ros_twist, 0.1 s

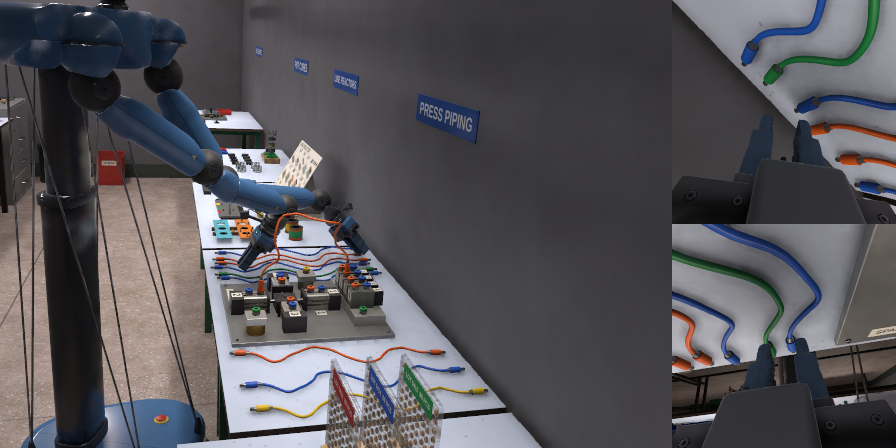R 345 172 848, -53 -19 -83, 34 -94 -1, 24. L 699 388 858, 67 8 -74, -60 63 -49, 24. Base. Camera 790 -1641 1559, -9 95 -29, 99 11 7

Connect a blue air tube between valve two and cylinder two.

right_twist: {linear: {x: -0.016, y: -0.009, z: -0.009}, angular: {x: -0.04, y: 0.00, z: 0.01}}
right_gripper: {position: 0.024}
left_twist: {linear: {x: -0.004, y: 0.000, z: 0.001}, angular: {x: 0.00, y: 0.00, z: 0.00}}
left_gripper: {position: 0.024}
cmd_vel: {linear: {x: 0.000, y: 0.000}, angular: {z: 0.00}}
